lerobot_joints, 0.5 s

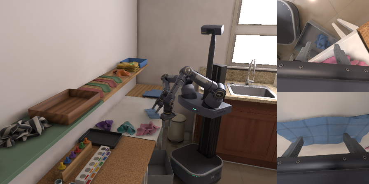R joints -91 -82 -125 136 -159 68 83, 362 -324 775, 54 -17 -82, 30 95 0, 100. L joints -40 74 -51 83 42 48 -105, 537 94 832, 0 -1 -100, 100 0 0, 55. Torso joints 553. Base. Camera 1540 1276 1670, -49 -81 -33, -86 52 1
{"right_j1.pos": -90.8, "right_j2.pos": -81.6, "right_j3.pos": -125.0, "right_j4.pos": 135.8, "right_j5.pos": -159.4, "right_j6.pos": 68.2, "right_j7.pos": 83.1, "right_grip.pos": 91, "left_j1.pos": -39.8, "left_j2.pos": 73.8, "left_j3.pos": -51.2, "left_j4.pos": 82.6, "left_j5.pos": 41.6, "left_j6.pos": 48.3, "left_j7.pos": -104.8, "left_grip.pos": 50, "t1.pos": 553.1, "forward.pos": 0.0, "left.pos": 0.0, "turn_left.pos": 0.0}

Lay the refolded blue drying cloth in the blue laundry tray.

{"right_j1.pos": -95.6, "right_j2.pos": -80.3, "right_j3.pos": -126.6, "right_j4.pos": 132.5, "right_j5.pos": -159.1, "right_j6.pos": 66.7, "right_j7.pos": 86.8, "right_grip.pos": 91, "left_j1.pos": -39.9, "left_j2.pos": 73.8, "left_j3.pos": -51.3, "left_j4.pos": 82.6, "left_j5.pos": 41.6, "left_j6.pos": 48.3, "left_j7.pos": -104.8, "left_grip.pos": 50, "t1.pos": 552.3, "forward.pos": 0.0, "left.pos": 0.0, "turn_left.pos": 0.0}
